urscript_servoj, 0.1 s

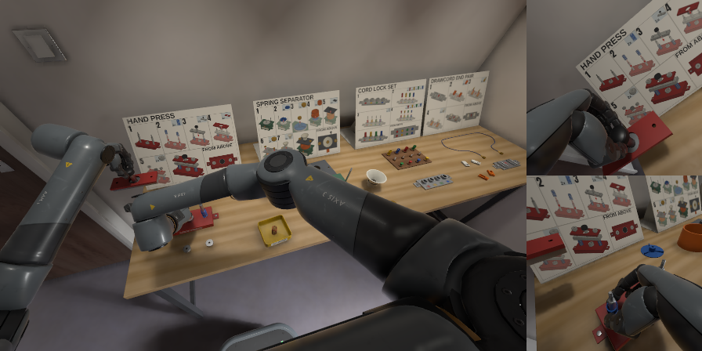R joints 81 0 -92 62 -141 71 -21, 549 208 64, 36 49 -79, 65 -74 -16, 3, tips 16 33 123, 25 60 124, 6 44 64, -13 42 57. L joints 32 42 -17 94 34 -77 27, 675 311 201, 1 -1 -100, -100 -2 -1, 22, tips 17 -25 123, 25 -66 125, 6 -61 125, -14 -43 56. Torso joints 701. Base. Head -14 47. Camera 128 -19 655, 66 -17 -73, -25 -97 0
servoj([1.4161, -0.0069, -1.6003, 1.0757, -2.4535, 1.2379, -0.3652]) # right
rq_move(248) # right
set_thumb([0.016, 0.033, 0.123]) # right
set_index([0.025, 0.060, 0.124]) # right
set_middle([0.006, 0.044, 0.064]) # right
set_ring([-0.013, 0.042, 0.057]) # right
servoj([0.5501, 0.7321, -0.2921, 1.6449, 0.6012, -1.3370, 0.4650]) # left
rq_move(197) # left
set_thumb([0.017, -0.025, 0.123]) # left
set_index([0.025, -0.066, 0.125]) # left
set_middle([0.006, -0.061, 0.125]) # left
set_ring([-0.014, -0.043, 0.056]) # left
set_torso([0.701])
set_base([0.000, 0.000, 0.0000])
set_head([-0.2477, 0.8192])

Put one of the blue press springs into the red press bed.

servoj([1.3972, -0.0273, -1.6138, 1.0438, -2.4670, 1.2191, -0.3593]) # right
rq_move(255) # right
set_thumb([0.019, 0.044, 0.120]) # right
set_index([0.024, 0.050, 0.121]) # right
set_ring([-0.013, 0.041, 0.057]) # right
servoj([0.5500, 0.7330, -0.2904, 1.6482, 0.6023, -1.3397, 0.4656]) # left
rq_move(237) # left
set_thumb([0.019, -0.044, 0.118]) # left
set_index([0.024, -0.053, 0.121]) # left
set_middle([0.006, -0.054, 0.122]) # left
set_ring([-0.013, -0.043, 0.056]) # left
set_base([0.000, 0.000, 0.0002])
set_head([-0.2455, 0.8187])
